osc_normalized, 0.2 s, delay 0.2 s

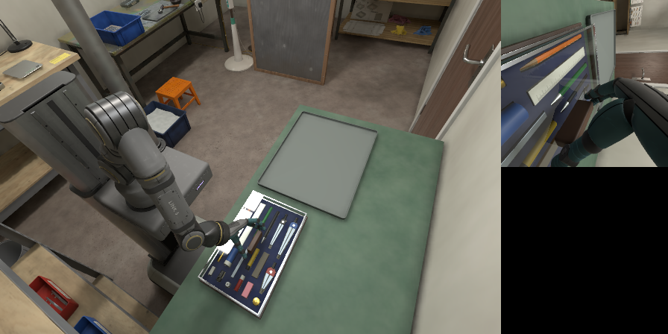R 427 31 58, 60 -1 -80, 2 100 0, 81, tips 13 -11 103, 18 89 104, 3 90 105. Base. Camera 633 -188 799, -37 49 -79, 87 49 -11

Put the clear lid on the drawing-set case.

[0.004, -0.002, 0.122, 0.000, 0.000, 0.000, -1.00, 0.000, 0.000, 0.000, 0.000, 0.000, 0.000, 0.000, 0.000, 0.000, 0.000, 0.000, 0.000]
